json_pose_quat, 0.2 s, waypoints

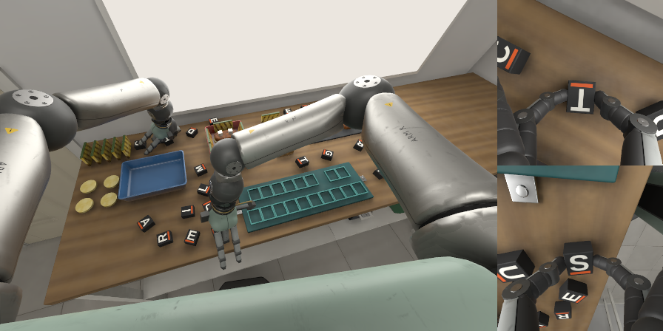R 334 56 26, -10 19 -98, -96 -29 4, 30, tips 0 -26 144, 23 102 130, 0 22 146, -23 102 130. L 753 258 24, 34 25 -91, 51 -86 -4, 29, tips 0 25 145, 23 -98 133, 0 -21 146, -23 -98 133. Base. Camera 128 -9 639, 58 -8 -81, -13 -99 0
{"right": {"position": [0.334, 0.056, 0.026], "rotation": [0.047, -0.796, 0.595, 0.100], "gripper": 0.030, "thumb": [0.000, -0.026, 0.144], "index": [0.023, 0.102, 0.130], "middle": [0.000, 0.022, 0.146], "ring": [-0.023, 0.102, 0.130]}, "left": {"position": [0.753, 0.258, 0.024], "rotation": [0.077, -0.943, -0.255, -0.202], "gripper": 0.029, "thumb": [0.000, 0.025, 0.145], "index": [0.023, -0.098, 0.133], "middle": [0.000, -0.021, 0.146], "ring": [-0.023, -0.098, 0.133]}, "base": [0.000, 0.000, 0.000]}

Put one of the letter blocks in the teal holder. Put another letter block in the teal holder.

{"right": {"position": [0.334, 0.056, 0.028], "gripper": 0.013, "thumb": [0.000, -0.003, 0.136], "index": [0.023, 0.095, 0.135], "middle": [0.000, -0.009, 0.131], "ring": [-0.023, 0.096, 0.135]}, "left": {"position": [0.752, 0.257, 0.031], "rotation": [0.078, -0.941, -0.261, -0.200], "gripper": 0.014, "thumb": [0.000, 0.011, 0.140], "index": [0.023, -0.091, 0.138], "middle": [0.000, 0.000, 0.138], "ring": [-0.023, -0.091, 0.138]}}
